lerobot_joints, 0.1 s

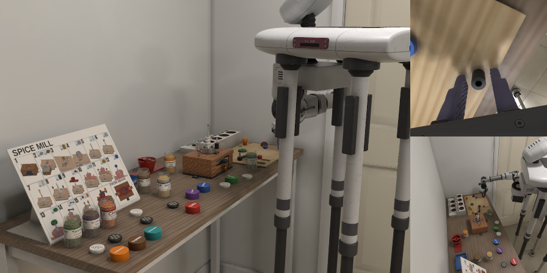R joints 98 93 -100 105 -90 80 -140, 578 -355 30, 0 0 -100, -55 -84 0, 32. Torso joints 686. Base. Camera -942 1361 620, 76 -61 -23, -63 -78 0
{"j1.pos": 98.4, "j2.pos": 92.5, "j3.pos": -99.7, "j4.pos": 105.3, "j5.pos": -90.1, "j6.pos": 80.0, "j7.pos": -140.2, "grip.pos": 29, "t1.pos": 685.6, "forward.pos": 0.0, "left.pos": 0.0, "turn_left.pos": 0.0}

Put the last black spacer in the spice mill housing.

{"j1.pos": 98.4, "j2.pos": 92.5, "j3.pos": -99.7, "j4.pos": 105.3, "j5.pos": -90.1, "j6.pos": 79.9, "j7.pos": -140.2, "grip.pos": 0, "t1.pos": 685.6, "forward.pos": 0.0, "left.pos": 0.0, "turn_left.pos": 0.0}
